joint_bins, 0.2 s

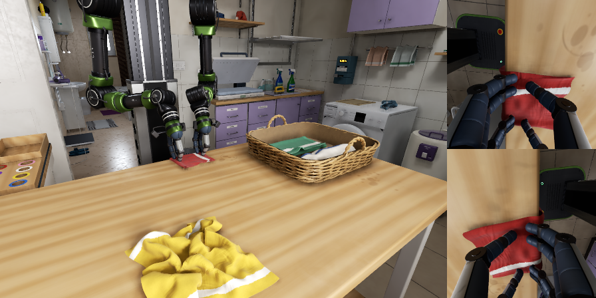R joints -32 -18 117 -18 -65 -143, 366 -61 898, -3 8 -100, -100 0 3, 14, tips 0 -16 145, 12 15 147, -12 15 147. L joints -35 -17 116 -20 -65 -140, 365 44 898, -2 -9 -100, 100 0 -2, 13, tips 0 16 145, 12 -15 146, -12 -15 147. Torso joints 733. Base. Camera 1190 -361 1263, -79 49 -36, 53 85 0

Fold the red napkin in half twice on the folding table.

133 134 123 131 129 123 28 128 128 128 128 128 128 128 128 128 132 133 123 131 128 123 29 128 128 128 128 128 128 128 128 128 128 128 128 128
